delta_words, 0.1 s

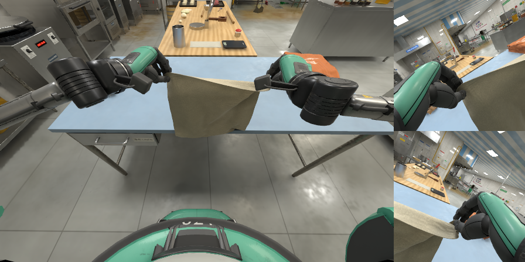R 227 235 375, 1 78 62, 23 -61 76, 0, tips 16 46 122, 21 57 125, 4 55 124, -13 52 122, -28 54 109. L -90 218 367, 34 79 51, -20 59 -78, 0, tips 17 -43 123, 21 -55 125, 4 -50 126, -13 -47 122, -28 -50 109. Base. Head 0 48. Camera 1323, 0 80 60, 100 0 0

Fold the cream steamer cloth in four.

R right 1 down 25 near 4 tipnear 2 tipleft 1t501509496i499492497m499498499r500500500l500500500 L down 16 near 1 tipnear 1t501487495i500506498m500505498r500500500l500500500 B500500500
